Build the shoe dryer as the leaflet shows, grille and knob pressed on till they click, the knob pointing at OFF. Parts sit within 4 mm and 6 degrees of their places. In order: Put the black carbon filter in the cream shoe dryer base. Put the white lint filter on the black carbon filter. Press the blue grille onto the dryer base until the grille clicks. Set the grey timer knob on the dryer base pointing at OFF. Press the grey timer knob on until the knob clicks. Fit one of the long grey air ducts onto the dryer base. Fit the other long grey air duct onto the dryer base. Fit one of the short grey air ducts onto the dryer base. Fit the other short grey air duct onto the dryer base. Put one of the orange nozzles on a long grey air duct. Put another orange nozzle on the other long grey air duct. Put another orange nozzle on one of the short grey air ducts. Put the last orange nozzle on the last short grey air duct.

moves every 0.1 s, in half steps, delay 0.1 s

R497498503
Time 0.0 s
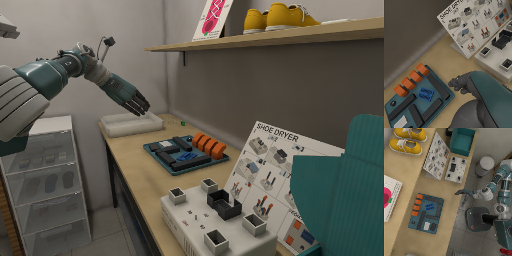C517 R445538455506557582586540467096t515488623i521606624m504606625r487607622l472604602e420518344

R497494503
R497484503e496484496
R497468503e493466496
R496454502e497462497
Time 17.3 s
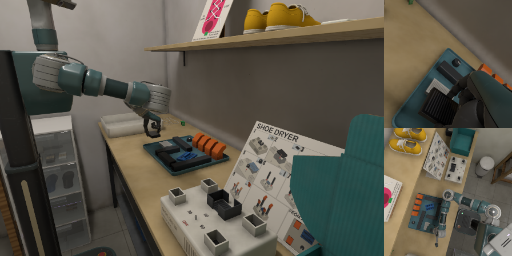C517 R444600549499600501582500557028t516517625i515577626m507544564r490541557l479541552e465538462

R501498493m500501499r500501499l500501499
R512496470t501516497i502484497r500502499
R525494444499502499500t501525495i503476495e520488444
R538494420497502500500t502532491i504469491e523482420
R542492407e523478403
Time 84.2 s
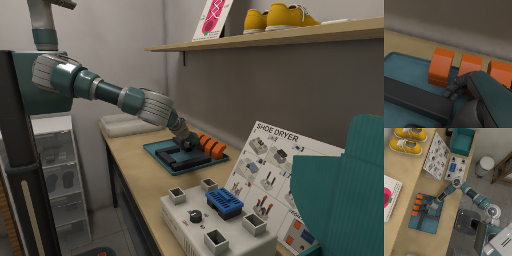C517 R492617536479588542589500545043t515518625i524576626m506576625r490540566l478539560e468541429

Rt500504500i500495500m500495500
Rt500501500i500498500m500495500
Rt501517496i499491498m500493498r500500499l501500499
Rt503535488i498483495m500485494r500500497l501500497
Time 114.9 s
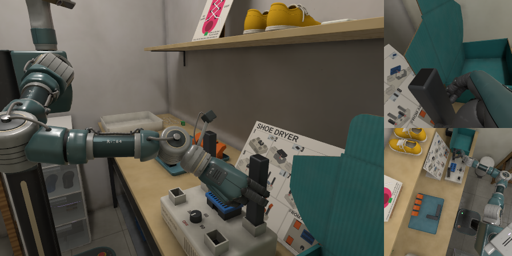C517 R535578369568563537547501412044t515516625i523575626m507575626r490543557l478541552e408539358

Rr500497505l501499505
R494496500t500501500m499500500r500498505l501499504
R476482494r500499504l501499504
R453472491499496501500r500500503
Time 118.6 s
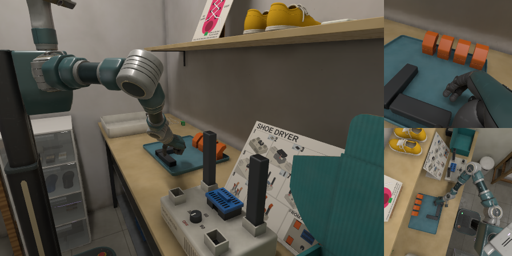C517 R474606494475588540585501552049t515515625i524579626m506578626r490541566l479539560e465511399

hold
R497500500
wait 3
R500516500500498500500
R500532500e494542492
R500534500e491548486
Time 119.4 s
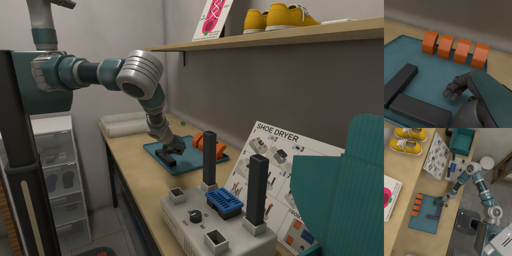C517 R474608494474588540585501553049t515515625i524579626m506578626r490541566l479539560e465512399

R499530499501500499500
R497526500
R497524500
R496514502
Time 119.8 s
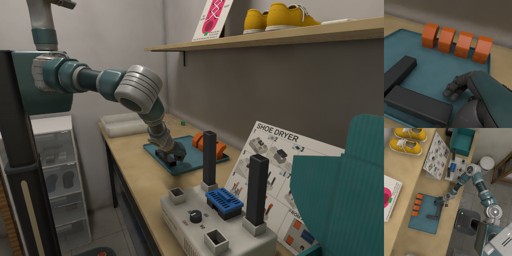C517 R474615494474588541585500553049t515515625i524579626m506578626r490541566l479539560e464521397

hold
hold
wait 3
R499498499
hold
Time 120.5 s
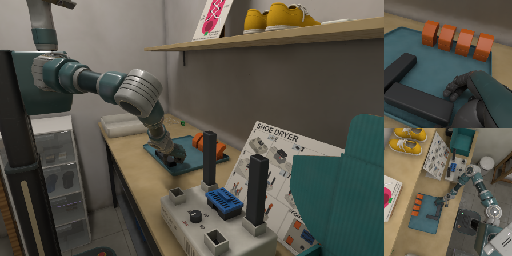C517 R474617494474588541585500553049t515515625i524579626m506578626r490541566l479539560e463523397

hold
hold
Rt500506500i500494500m500494500
Rt500510500
Rt500505500i500494500m500494500
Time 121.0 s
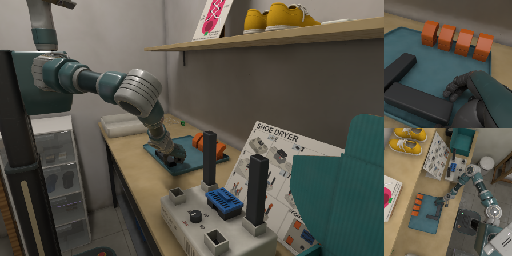C517 R474616494474588541585500553043t515518625i524576626m506575626r490541566l479539560e463523397

Rt500504500i500494500m500494500
Rt500507499i500495499m500496499
Rt502527492i499487496m500488495r500500497l500500498
Rt504543482i498480494m499481492
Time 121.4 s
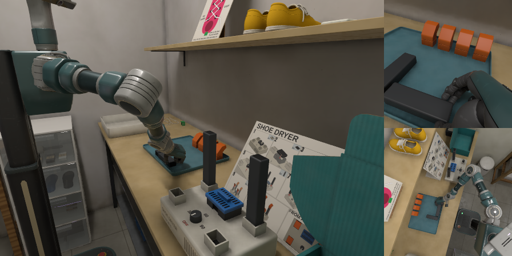C517 R474616494474588541585500553035t515521625i524571626m506571626r490541566l479539560e463523397

Rt505545480i497478493m499480491l501500497
R499488501t505545479i497476492m499478490r500500497l501501497
R499468501t505542481i497477492m500479491
R499448501t504537485i498479494m500481493r499500497l500500498e495466485
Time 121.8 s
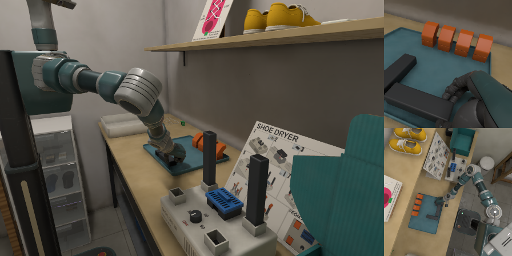C517 R474615494474588541585500553031t515524624i523571625m505571625r491541562l479540556e463522397

R496430502t503531489i499483496m500485495r499500497l500500498e489462476
R497430500t502523493i500487497m500488496l500500498e487464471
R497440500t501517496i500490498m500491498r500501497l500501498e488472478
R497460500t501512497i499492498m500493498l500501498e493480485
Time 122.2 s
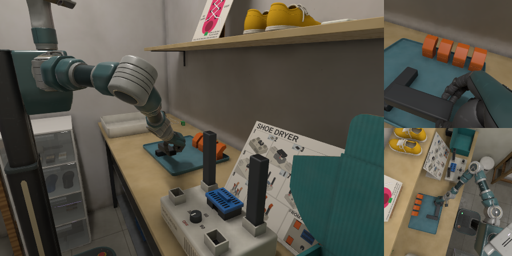C517 R474601494475588541585500553032t515524624i524571626m506571625r490540559l479540554e462515393

Rt501510498i499494499m500495499r500501498l500501498e497490494
R497496503t501512498r500501498
Rt502519495i499491498m500492497r500502499
Rt503529491i498486496m500487495
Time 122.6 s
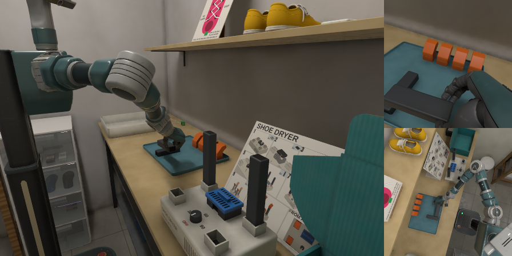C517 R474598494474588541585500553034t515522625i524571626m506571625r490542556l478541551e461512391

R498492490498498496500t503532489i498484495m499485494
R499482472497492486500t503533488i498483495m499484494e476496464
R500472450495486479500t504534487i498483495e456500442
R500466434492482473500l500501500e440494427
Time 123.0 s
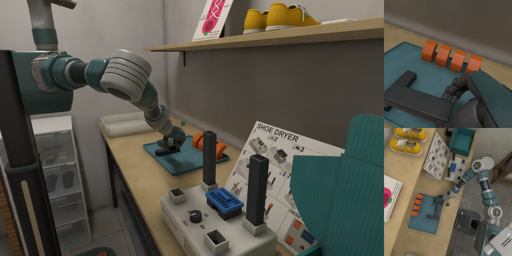C517 R474596490479590538582496557032t515523624i524570625m506570625r490543556l478541551e459511388

R502460428494478469500t504533488e427496423
R502462428492478468500t503530490i499484496m500485495e420506421
R502464428491478469500t503528491i499485496m500487496e415516424
R501464429491478469500t502526492i499487497m500488496
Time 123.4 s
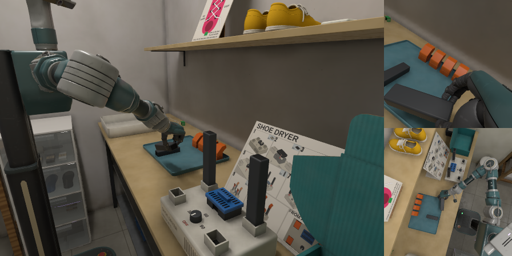C517 R476588474494595531570482569032t515524624i524570625m506571625r490543556l478542551e444511371

R501464429491476469500t502523493i498488497m499489496
R500466431491476469500t502520494i498489497m499490497e407520450
R500466431491478469500t502519495i499490497m500491497e413506461
R498468432489478468500t502521494i499489497m500490497e417498468
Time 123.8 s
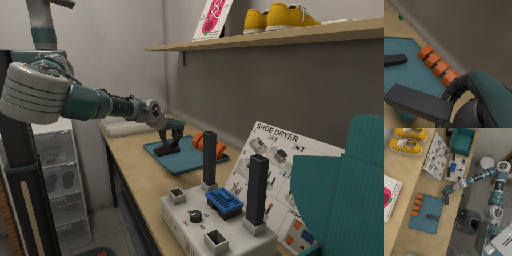C517 R478580458511596526553472580033t515523624i523571625m506571625r490543556l478542551e424516358

R498470435489476468500t503529491i499485496m500487495
R500470436491476469500t504535487i498482495m499484494
R500472439491478469500t504538485i498480494m499482493
R500474442491478469500
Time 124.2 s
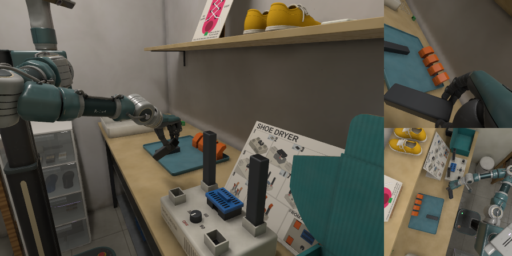C517 R479573443529593523532468589032t515523624i524570625m506570625r490543556l478542551e406516353

R499476443491476469500
R499478446491476469500t504535487i497482495m499483494
R500482448491476469500t503532489i497483496m499485495
R500484448491478469500t503529490i498485496m500486495
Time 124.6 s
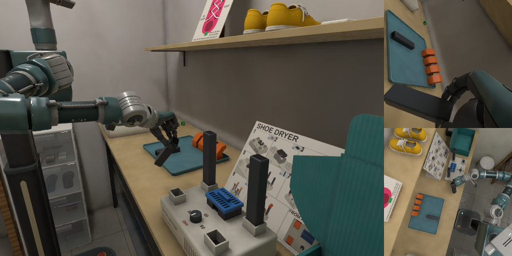C517 R480568431546586524509469595032t516524624i524570625m506570625r490543556l478542551e392523352

R500486450491478469500t503527492i499486497m500488496
R500488450491478469500t502524493i499487497m500489497e468550514
R502492452491478469500t502523494i499488497
R502494452489478471500t502521494i499489497m500490497
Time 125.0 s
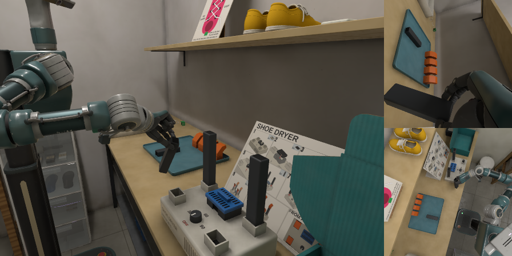C517 R481565420561575528486475596033t516523624i524571626m506571625r490543556l478542551e383533354

R503496453489476471500t502520495m500491497
R503496453489476471500
R502500455491478469500t502527492i498486497m499488496
R503504453492478470500t503531490i498485496m499486495
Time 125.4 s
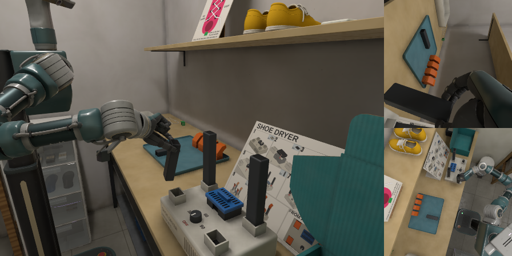C517 R482563409570562535465487593033t516523624i524570625m506570625r490543556l478542551e380541356

R503510459492480473500t503532489i498484496m499485495
R503520470494484480500
R501522484495490487500t503530490m500486495
R500512494t502529490i498485496
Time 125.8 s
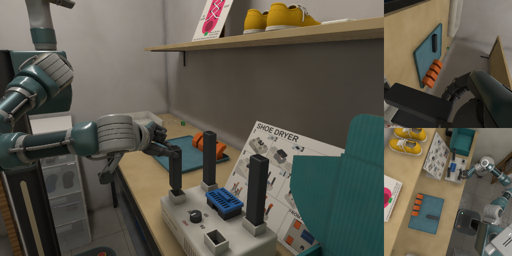C517 R483566401575550542452498588032t516523624i524571625m506570625r490543556l478542551e380546358

Rt502527491m500487495
Rt502525493i499487497m500488496
Rt502524493m500489496
Rt501523493i499488497
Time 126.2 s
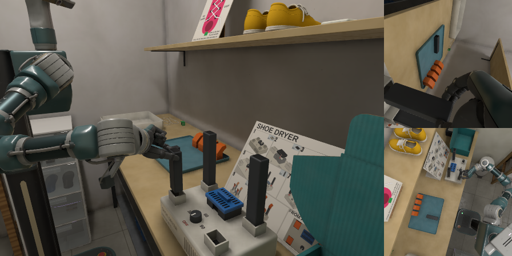C517 R483567401576550543451500587032t516523624i524571625m506570625r490543556l478542551e380546358

Rt501522494m499490497
R500498503t501521495i498489498
Rt502522494i499488497
Rt502523493i499488497
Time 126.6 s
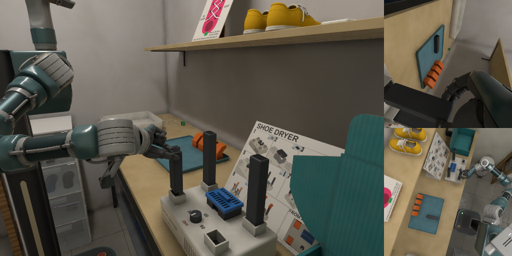C517 R483567401576550543451500587033t515523624i523571626m506571625r490543556l478542551e380546358

R500500503
hold
Rt502528491i498486496m500487495
R500506506500498500500t502529491i498485496m500486495
R500514506497496500500
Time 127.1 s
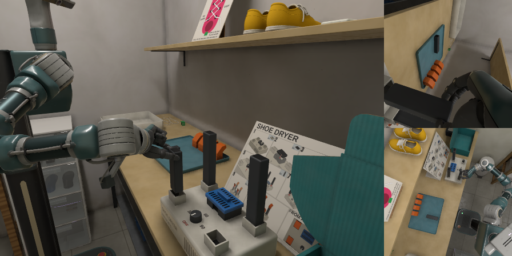C517 R483567401576550543451500587032t515523624i524570625m506571625r490543556l478542551e380546358

R500516506t503530490
R499514504t503528491
R499516501t502527492i498486497m499487496
R499520501
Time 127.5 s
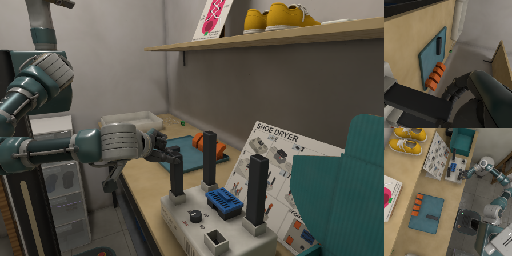C517 R483570402575550543450501586032t515523624i524570625m506570625r490543556l478542551e381547358

R500520503t502526492i499487497m499488496
R500518503t502524493i499488497m500489496
R499516501t502522494i499489497m500490497
R499514501t502521495
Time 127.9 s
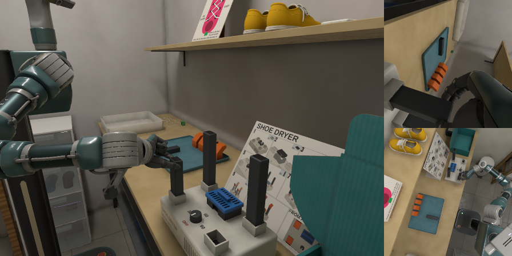C517 R483575402575550543450500586033t515523624i524570626m506571625r490543556l478542551e381548359

R499510501t502520495i499490497m500491497
R500506503
Rt502522494
Rt503527492i499487497m499488496
Rt503531490i498485496m499486495
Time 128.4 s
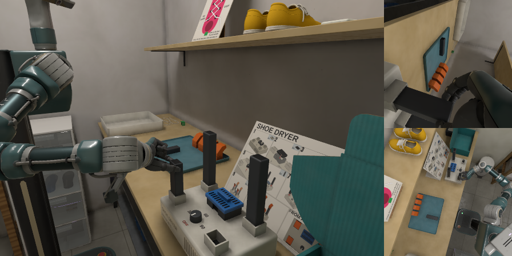C517 R483576402575550543450501586032t515523624i524570625m506570625r490543556l478542551e380549359

Rt504533489i498484496m499485495
Rt503525493i499488497m500489496
Rt501508498i500496499m500496499
Rt500499500i500501500m500501500
Rt500499500i500501500
Rt500499500i500502500m500502500
Rt501498500i500502500m500502500
Rt501495500i500506500m500506500r500499501l500499501
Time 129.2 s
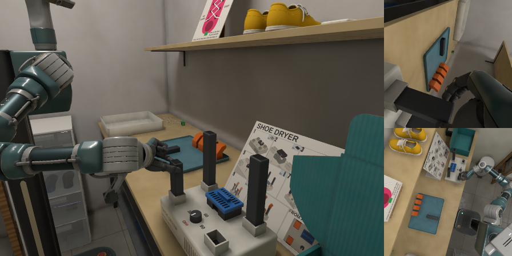C517 R483577402575550543450501586037t514520624i524572625m506572625r490543556l478542551e380549359

R499500501t501493500i500507500m500507500r500500503
Rm501506500r500498506l500499503
Rt500497500r500499503l501498506
Rr500497504l501499504
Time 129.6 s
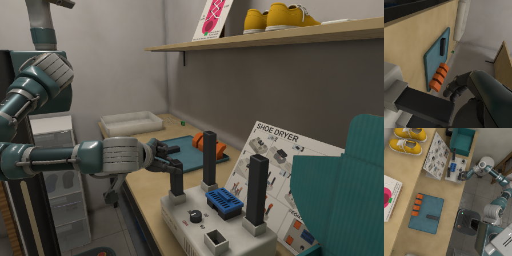C517 R483577402575550543450501586050t515514624i524579625m506579626r490542559l478541553e380549359

Rr500498503
R496496502l500500502
R482482496r500500502
R466464498r500500502
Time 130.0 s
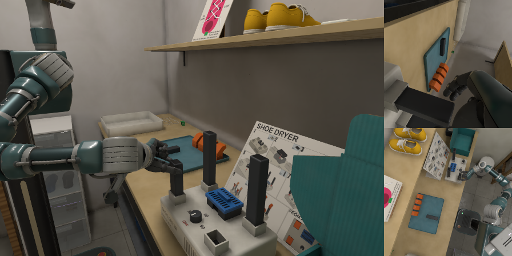C517 R483577401575550543450501586052t515513624i524580625m507580626r490539564l478540557e380549359

R465440525496500502500l501500501
R476426557493500504500r500501501
R485432582492500506500
R491446596493500507500l500499501
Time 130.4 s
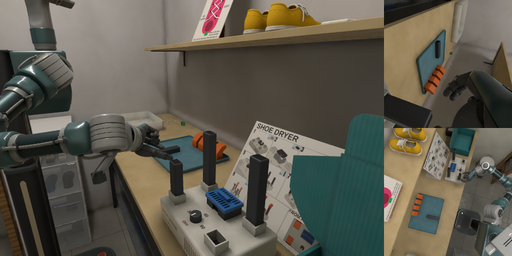C517 R476565406574553542450502587052t515513624i524580625m507580626r490540566l479540559e375544358

R494468605493498507500e539472485
R498488609493498507500e551474485
R501508609495498509500e563470486
R503522607495500509500e576466490
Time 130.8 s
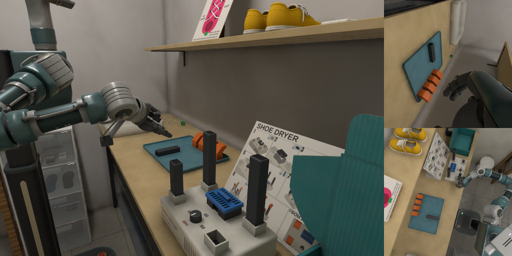C517 R475558427571559539449504586052t515513624i524580625m507580626r490540566l479539560e383537355

R503536607496500507500
R503544605497498506500
R502548599497498506500
R502550596497500503500e622428522
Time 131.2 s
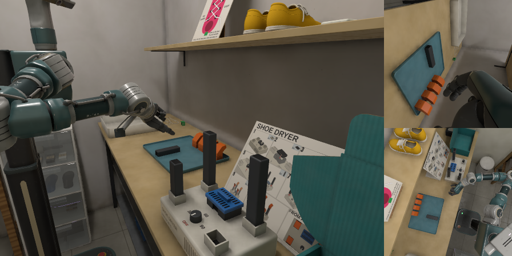C517 R475565450567564537449504586052t515513624i524580625m507580626r490540566l479539560e402528353

R497548591e621432535
R492544586500500500500
R491538577
R488534568
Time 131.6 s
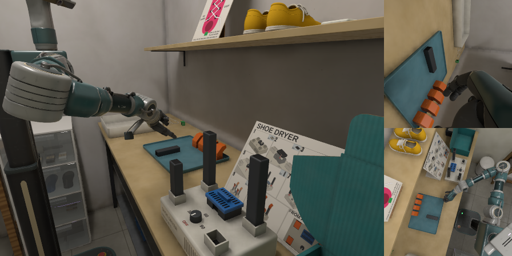C517 R475575469566566536449505586052t515513624i524580625m507580626r490540566l479539560e428515360

R485530563501500501500
R485532565
R482540580501500499500e561552558
R478544592e558578569
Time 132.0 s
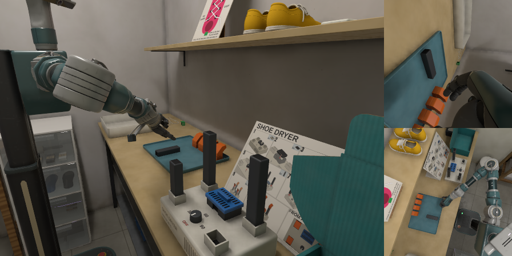C517 R473582483565566536448504586052t515513624i524580625m507580626r490540566l479539560e444514372

R474548600503500500500
R474548600504500498500
R476548595
R477550594
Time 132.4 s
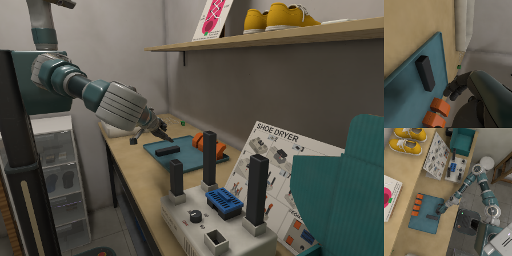C517 R468592503566565538448503585052t515513624i524580625m507580626r490540566l479539560e456532388

R481550592
R485548588501500501500
R491542574503500503500
R496530551
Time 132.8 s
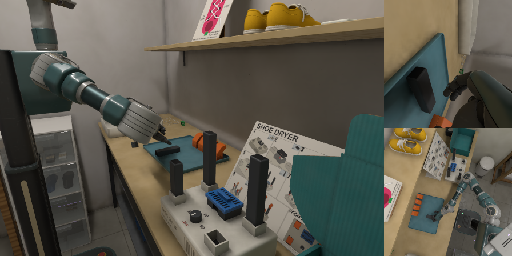C517 R464603523566565538448502586052t515513624i524580625m507580626r490540566l479539560e461547408

R498514526
R497504506
hold
hold
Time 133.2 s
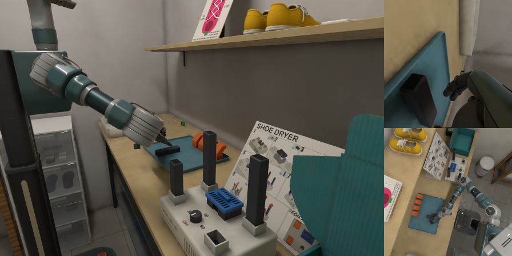C517 R464607530565565539448501586052t515513624i524580625m507580626r490540566l479539560e461551414

hold
R496516502
R494532503
R496538502e490520504
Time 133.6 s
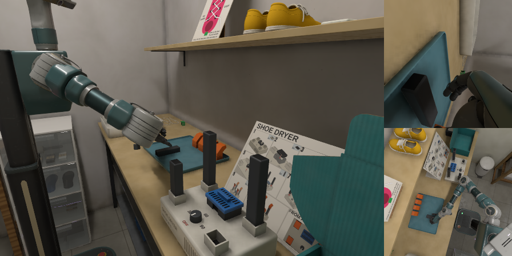C517 R464608530565565539448501586052t515513624i524580625m507580626r490540566l479539560e460552414

R497534500e492516503
R497528500e490516502
R496524502e490516502
R497514500e494508500
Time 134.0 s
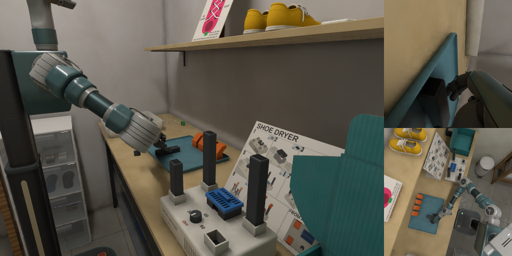C517 R464616530565565539448501586052t515513624i524580625m507580626r490540566l479539560e458556415

Re499502499
hold
R499500501
Rt500503500i500497500m500497500
Rt500509500i500492500m500491500
Rt500502500i500498500m500498500
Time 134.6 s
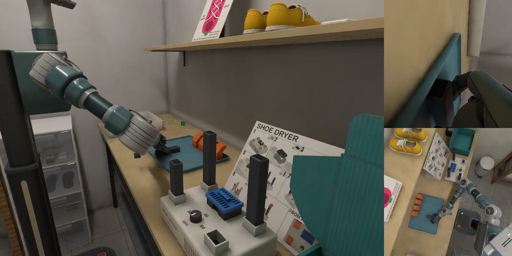C517 R464618530565565539448501586051t515514624i524579625m507580626r490540566l479539560e457557415

Rt501513498i500494499m500494498r500500499l500501499
Rt500501500i500498500m500497500r500500501l500501500
Rt500503500i500496500m500495500
Rt500507499m500497500r499500500
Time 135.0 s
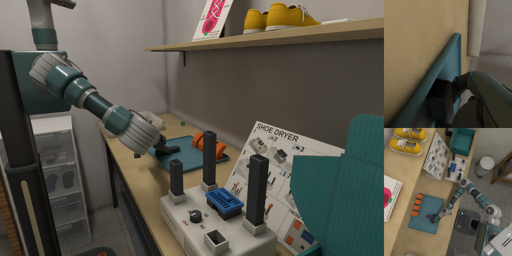C517 R464618530565565539448501586036t516522624i524573625m507573625r490540565l478539559e457557415

Rt502527492i499488497m499490496r500500497l501500498
Rt504542482i498481494m499482492
Rt505544480i498478493m499479491r500500497l501500497
R497496500t505544479i497475492m499477490r500500497l500500497
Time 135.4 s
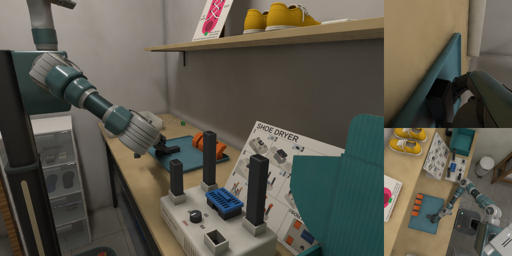C517 R464618530565565539448501586032t516525624i524572625m506572625r490540564l479540558e457557415

R497478500r500500497
R499458501t505542480i497476492m499478491r500500497l500500498
R499438501500502500500t504539483i498478493m500480492r500500497l501501498
R497428500t503534486i499481495m500482493l501501498
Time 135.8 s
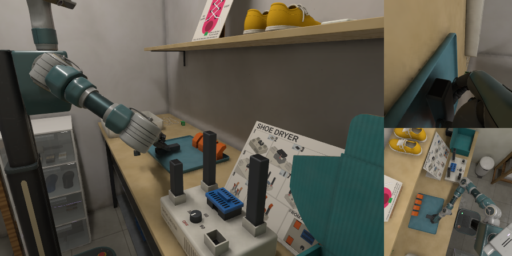C517 R464614530565565539448501586031t516525624i523572625m506571625r490540561l479540555e459555415

R496434502500500500500t502529490i499484496m500485495r500501497l500501498
R496448502t502525492i499486497m499487496l500500498
R499472501t502522494i499488498m499488497l500500498
R499490501t501520495i499489498m500490497r499501499l500501498
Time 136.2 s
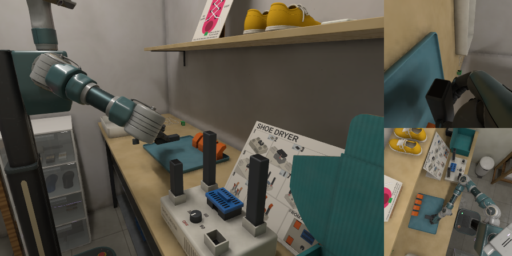C517 R464600530565565538449501586032t515525624i524572625m506572625r490541558l479541552e463547414

Rt502522493i499488497m500489496
Rt502524493i499488497m500488496r500501499
R499496499503502500500t502528491i498486496m499487495r500502499
R508486483506508503500t503535487i498482495m499483494e494496475
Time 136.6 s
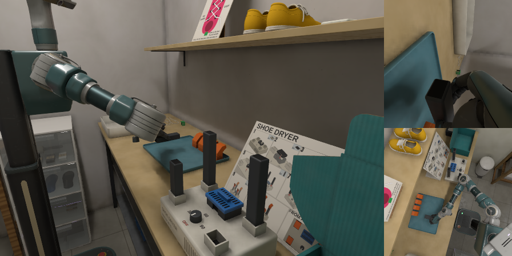C517 R464599530565565538449501586033t516524624i524571625m507571625r490542556l478542551e463546414

R519474463511514505500t504536485i498481494m499482493e486494451
R531460444519522509500t504537485e474494429
R538454434523526511500
R543450428523528511500t504536486i497482495
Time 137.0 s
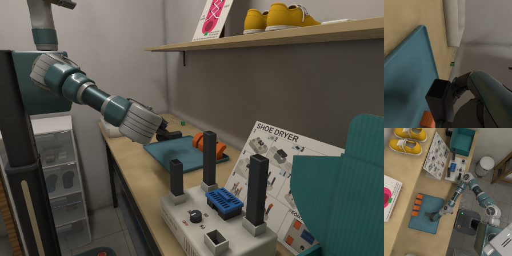C517 R468594523566565537458491590032t515524624i524571625m506571625r490543556l478542551e460546404

R546448428522528512500t503533487i498483495m499484494
R548446427522528512500t503530489i498485496m499485495
R549446425522528512500t503528491i499486497m500487496
R550448424522528512500t502526492
